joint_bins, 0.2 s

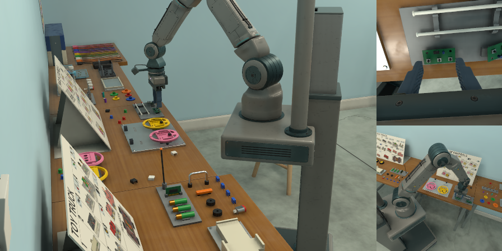R joints 28 34 11 111 -9 35 -42, 509 -154 49, 1 1 -100, 51 -86 0, 51. Torso joints 470. Base. Camera -95 1601 674, 24 -90 -37, -97 -25 -3

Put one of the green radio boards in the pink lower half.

127 131 127 128 127 124 129 117 128 128 128 128
